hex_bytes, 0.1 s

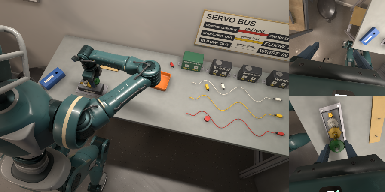R -239 937 621, -1 100 0, 23 0 97, 47. L -741 763 714, 0 100 0, 97 0 -24, 110. Base. Camera 1031, 1 87 50, 100 -1 0

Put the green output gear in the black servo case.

7F87FA804800800800A98800800800800800800000800800800
